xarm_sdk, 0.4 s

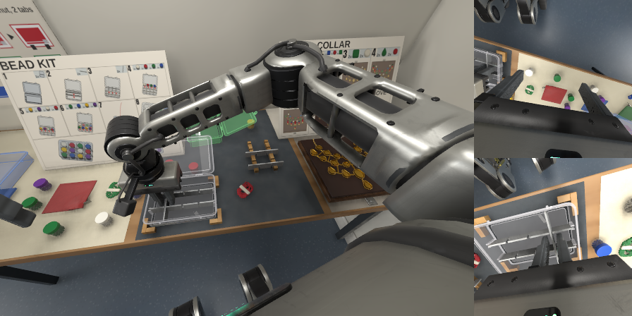R 380 49 26, 0 0 -100, 27 96 0, 16. L 350 283 172, 0 0 -100, 19 98 0, 110. Base. Head -23 49. Camera 112 -31 432, 61 -26 -75, -39 -92 0
right.set_servo_cartesian([380.2, 49.4, 25.8, 179.9, -0.1, 164.5])
right.set_gripper_position(121)
left.set_servo_cartesian([349.7, 283.1, 171.9, -179.9, 0.0, 168.8])
left.set_gripper_position(850)
base.move(0.0, 0.0, 0.0)
head.move(-23.2, 48.7)

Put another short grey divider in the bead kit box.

right.set_servo_cartesian([381.1, 41.4, 75.1, 179.8, 0.0, 158.7])
left.set_servo_cartesian([349.7, 283.1, 171.9, -179.8, 0.1, 168.8])
base.move(-0.1, 0.0, 0.0)
